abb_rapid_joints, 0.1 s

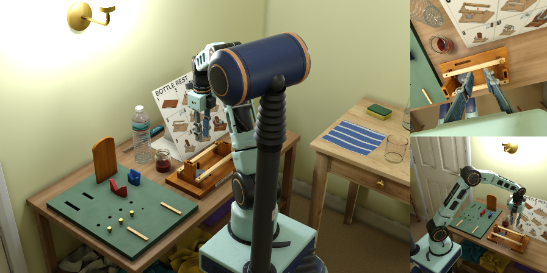R joints 31 33 -7 89 4 58 -39, 471 -316 931, 0 0 -100, 0 -100 0, 30. Torso joints 309. Base. Camera -569 975 1964, 53 -66 -53, -78 -62 0
MoveAbsJ [31.0,33.3,-6.5,88.6,4.2,58.0,-38.6], vmax, fine, tool0;
g_MoveTo 29.9;
Set_torso [308.8];
Set_base [0.0,0.0,0.0];

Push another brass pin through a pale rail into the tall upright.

MoveAbsJ [26.5,29.3,-6.1,95.3,3.7,55.6,-33.9], vmax, fine, tool0;
Set_base [-0.1,0.0,0.0];
